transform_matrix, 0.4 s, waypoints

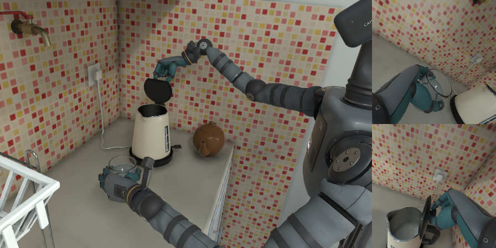R 650 -316 295, 22 36 -91, 98 -8 21, 5, tips 14 33 124, 15 62 125, 7 45 63, -10 43 56, -22 42 51. L 608 47 134, 30 -91 -27, -95 -31 1, 64, tips 15 -7 124, 20 -86 125, 4 -87 125, -13 -89 121, -28 -86 109. Camera 262 645 635, 24 -87 -44, -95 -30 8
right matrix: -0.007 0.976 0.219 0.650 0.928 -0.075 0.364 -0.316 0.372 0.206 -0.905 0.295; gripper: 0.005; thumb: 0.014 0.033 0.124; index: 0.015 0.062 0.125; middle: 0.007 0.045 0.063; ring: -0.010 0.043 0.056; little: -0.022 0.042 0.051
left matrix: 0.092 -0.949 0.301 0.608 -0.258 -0.315 -0.913 0.047 0.962 0.006 -0.274 0.134; gripper: 0.064; thumb: 0.015 -0.007 0.124; index: 0.020 -0.086 0.125; middle: 0.004 -0.087 0.125; ring: -0.013 -0.089 0.121; little: -0.028 -0.086 0.109

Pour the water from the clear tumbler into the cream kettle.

right matrix: -0.004 0.975 0.222 0.650 0.927 -0.080 0.366 -0.316 0.374 0.207 -0.904 0.295; gripper: 0.000; thumb: 0.020 0.040 0.123; index: 0.016 0.054 0.123; ring: -0.011 0.043 0.056; little: -0.021 0.042 0.051
left matrix: 0.080 -0.964 0.254 0.648 -0.264 -0.266 -0.927 -0.020 0.961 0.008 -0.276 0.186; gripper: 0.049; thumb: 0.017 -0.041 0.118; index: 0.021 -0.070 0.125; middle: 0.004 -0.077 0.124; ring: -0.012 -0.083 0.121; little: -0.028 -0.085 0.109
